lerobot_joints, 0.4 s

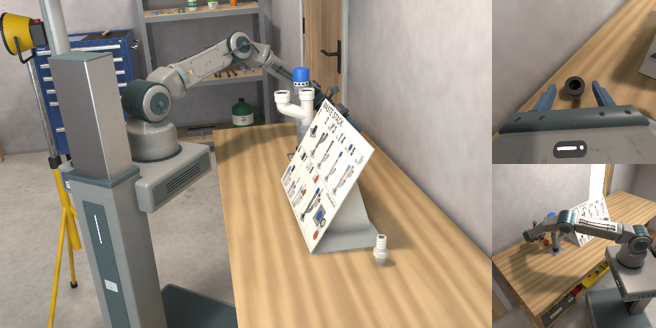R joints 11 73 -23 63 136 -51 116, 615 -432 71, -21 -79 -58, -97 25 0, 70. Torso joints 548. Camera -944 -936 693, 78 48 -41, 49 -87 -7
{"j1.pos": 11.5, "j2.pos": 72.6, "j3.pos": -23.3, "j4.pos": 62.6, "j5.pos": 136.5, "j6.pos": -51.3, "j7.pos": 116.0, "grip.pos": 64, "t1.pos": 548.3}

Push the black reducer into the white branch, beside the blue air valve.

{"j1.pos": 13.8, "j2.pos": 75.7, "j3.pos": -23.2, "j4.pos": 59.8, "j5.pos": 136.0, "j6.pos": -50.0, "j7.pos": 116.0, "grip.pos": 64, "t1.pos": 548.4}
